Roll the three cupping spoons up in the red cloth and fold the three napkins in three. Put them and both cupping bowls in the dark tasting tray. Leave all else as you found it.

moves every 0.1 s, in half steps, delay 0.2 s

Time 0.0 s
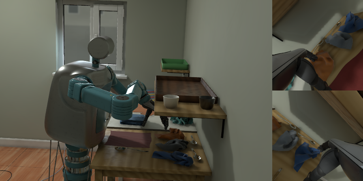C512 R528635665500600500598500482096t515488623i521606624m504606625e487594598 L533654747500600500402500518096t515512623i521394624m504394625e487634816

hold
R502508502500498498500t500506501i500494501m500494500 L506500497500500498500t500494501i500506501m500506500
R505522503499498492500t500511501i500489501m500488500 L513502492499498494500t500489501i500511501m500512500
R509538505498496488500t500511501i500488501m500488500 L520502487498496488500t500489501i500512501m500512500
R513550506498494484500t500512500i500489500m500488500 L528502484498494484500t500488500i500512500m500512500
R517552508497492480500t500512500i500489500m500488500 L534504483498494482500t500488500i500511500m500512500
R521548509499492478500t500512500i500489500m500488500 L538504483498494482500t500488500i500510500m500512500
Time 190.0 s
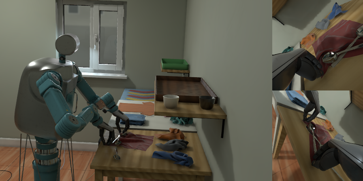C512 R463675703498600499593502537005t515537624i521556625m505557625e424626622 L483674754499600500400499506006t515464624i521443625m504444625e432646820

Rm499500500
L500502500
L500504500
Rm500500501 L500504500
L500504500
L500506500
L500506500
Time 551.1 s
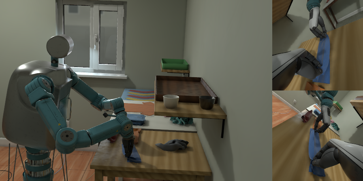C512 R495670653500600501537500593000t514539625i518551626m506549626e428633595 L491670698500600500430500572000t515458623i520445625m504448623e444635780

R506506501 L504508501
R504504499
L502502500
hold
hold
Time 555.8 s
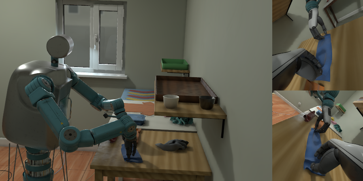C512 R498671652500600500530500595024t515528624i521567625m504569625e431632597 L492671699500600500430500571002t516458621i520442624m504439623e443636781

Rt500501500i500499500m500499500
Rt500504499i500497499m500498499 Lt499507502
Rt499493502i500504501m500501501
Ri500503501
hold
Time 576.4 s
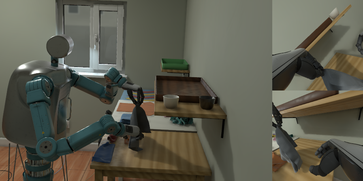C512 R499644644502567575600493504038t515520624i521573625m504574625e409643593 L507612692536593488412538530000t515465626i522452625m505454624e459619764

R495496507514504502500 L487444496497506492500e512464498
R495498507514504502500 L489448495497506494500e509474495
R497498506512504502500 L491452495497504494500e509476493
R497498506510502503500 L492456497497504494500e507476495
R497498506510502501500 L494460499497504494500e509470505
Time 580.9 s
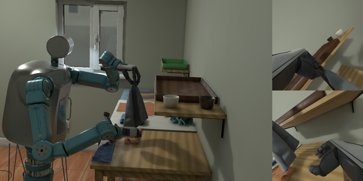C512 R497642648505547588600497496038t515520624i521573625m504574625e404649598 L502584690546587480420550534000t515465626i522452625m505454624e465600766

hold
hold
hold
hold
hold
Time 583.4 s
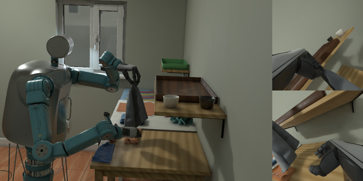C512 R497642648505547588600497496038t515520624i521573625m504574625e404649598 L502584690546587480420550534000t515465626i522452625m505454624e465600766

hold
hold
hold
hold
hold
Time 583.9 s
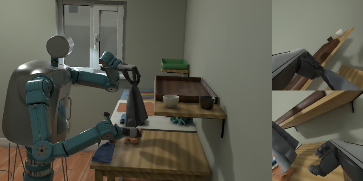C512 R497642648505547588600497496038t515520624i521573625m504574625e404649598 L502584690546587480420550534000t515465626i522452625m505454624e465600766

hold
hold
hold
hold
hold
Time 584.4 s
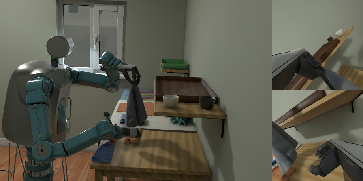C512 R497642648505547588600497496038t515520624i521573625m504574625e404649598 L502584690546587480420550534000t515465626i522452625m505454624e465600766

hold
hold
hold
hold
hold
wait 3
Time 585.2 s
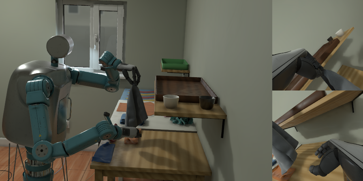C512 R497642648505547588600497496038t515520624i521573625m504574625e404649598 L502584690546587480420550534000t515465626i522452625m505454624e465600766

hold
hold
hold
hold
hold
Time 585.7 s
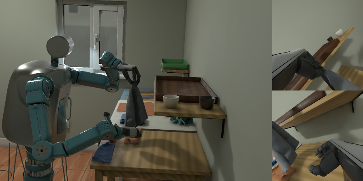C512 R497642648505547588600497496038t515520624i521573625m504574625e404649598 L502584690546587480420550534000t515465626i522452625m505454624e465600766

hold
hold
hold
hold
hold
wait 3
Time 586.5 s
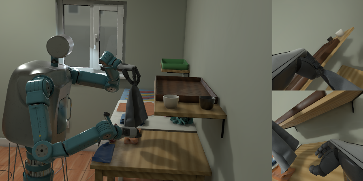C512 R497642648505547588600497496038t515520624i521573625m504574625e404649598 L502584690546587480420550534000t515465626i522452625m505454624e465600766

hold
hold
hold
hold
hold
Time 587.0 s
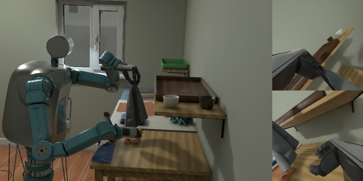C512 R497642648505547588600497496038t515520624i521573625m504574625e404649598 L502584690546587480420550534000t515465626i522452625m505454624e465600766

hold
hold
hold
hold
hold
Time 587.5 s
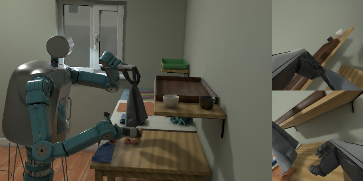C512 R497642648505547588600497496038t515520624i521573625m504574625e404649598 L502584690546587480420550534000t515465626i522452625m505454624e465600766

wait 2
L500498500
R499500504 L500492498
R499500506502500498500 L500486498500500498500
R497500510503500495500 L499478496
R496498513503502495500 L499474494499500496500
R496498515503502495500 L499468490e506468497
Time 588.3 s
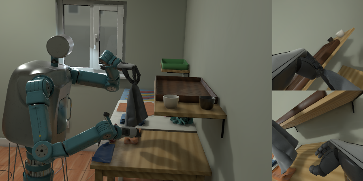C512 R497642649505546589600496496038t515520624i521573625m504574625e403649598 L502582690546586480421550534000t515465626i522452625m505454624e466599765

R496498515503502494500 L499466490497500496500e505456503
R494498515503502494500 L501464490497500496500e504458501
R494498515505502493500 L501466490497500496500e502460500
R494498515505502493500 L498466488e502458498
R496498515505502493500 L498466488499500496500e500460498
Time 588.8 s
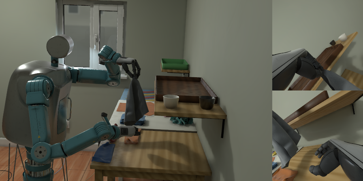C512 R495641653509543590599491494038t515520624i521573625m504574625e401651601 L502574687549585479422553534000t515465626i522452625m505454624e467591764

R494498515503502494500 L498466486497502496500e498458498
R494498515503502494500 L498466486497502496500e498460498
R494496515505500493500 L500466486497500496500e497462496
R496498515505500495500 L500468484497500496500e495458497
R496496513505502493500 L500468484499500496500e494456499
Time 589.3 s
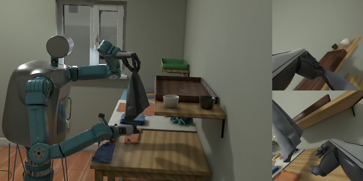C512 R494640657513539591599485492038t515520624i521573625m504574625e398653604 L501565684551583478424556533000t515465626i522452625m505454624e467580764

R494496513505502493500 L498468486499500496500
R494496513505502493500 L498468484497500496500
R494498513505502495500 L500468484497500496500
R494498513505502495500 L498470482497500496500
R493494511505502495500 L498470482499500496500
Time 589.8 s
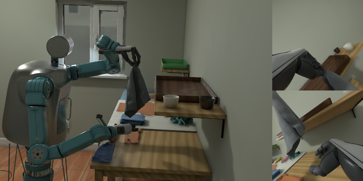C512 R493639660517534593597480490038t515520624i521573625m504574625e395656608 L501556679554581477426558532000t515465626i522452625m505454624e466571762

R493494511505502495500 L497470480499500496500
R493496511505502495500 L499470478497500496500
R493494511507502495500 L499472476497500496500
R493494511507502495500 L499474476
R493494509505502495500 L497474476499500496500
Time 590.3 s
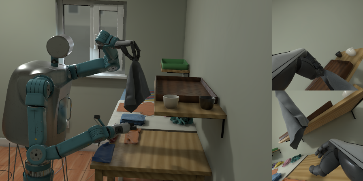C512 R491638664520528594596476487038t515520624i521573625m504574625e392657611 L501548674556579476427561532000t515465626i522452625m505454624e464566756

R493494509506502497500 L499474478
R495494509506502497500 L499476478497500496500
R497496506503502495500 L499480480
R497496506503502495500 L498484484
R495496505 L498486486500500498500
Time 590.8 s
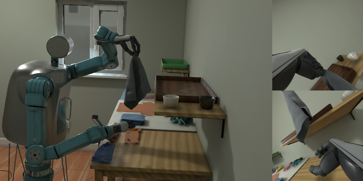C512 R490636666522523595595474484038t515520624i521573625m504574625e390658615 L501542669558578475429563531000t515465626i522452625m505454624e463561749

R497496505504500499500 L498488488
R498498502 L499492492500500498500
R500500502502500498500 L501496496
hold
R500500500
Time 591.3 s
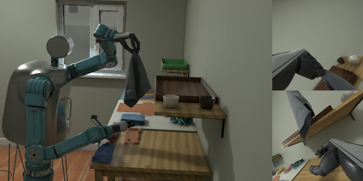C512 R489635667523520595594472482038t515520624i521573625m504574625e388659616 L500539665559577475430564531000t515465626i522452625m505454624e461558746

hold
hold
hold
hold
hold
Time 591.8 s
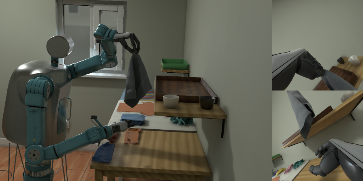C512 R489635667524519595594472482038t515520624i521573625m504574625e388659617 L500539665559577475430564531000t515465626i522452625m505454624e461558746

hold
hold
hold
hold
hold
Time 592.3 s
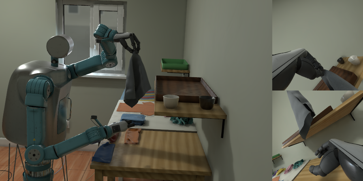C512 R489635667524519595594472482038t515520624i521573625m504574625e388659616 L500539665559577475430564531000t515465626i522452625m505454624e461558746

hold
hold
hold
hold
hold
hold
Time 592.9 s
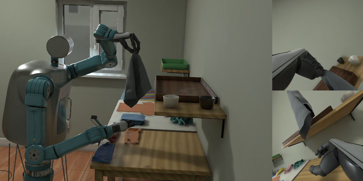C512 R489635667524519595594472482038t515520624i521573625m504574625e388659616 L500539665559577475430564531000t515465626i522452625m505454624e461558746

hold
hold
hold
hold
hold
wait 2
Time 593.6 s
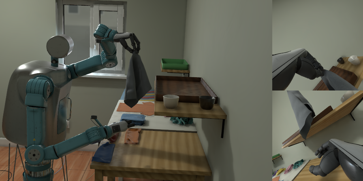C512 R489635667524519595594472482038t515520624i521573625m504574625e388659616 L500539665559577475430564531000t515465626i522452625m505454624e461558746

hold
hold
hold
hold
hold
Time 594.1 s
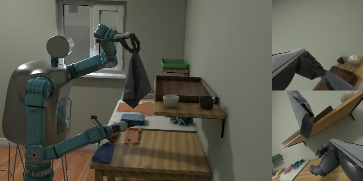C512 R489635667524519595594472482038t515520624i521573625m504574625e388659616 L500539665559577475430564531000t515465626i522452625m505454624e461558746

hold
hold
hold
hold
hold
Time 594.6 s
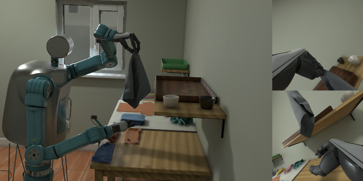C512 R489635667524519595594472482038t515520624i521573625m504574625e388659616 L500539665559577475430564531000t515465626i522452625m505454624e461558746

hold
hold
hold
hold
hold
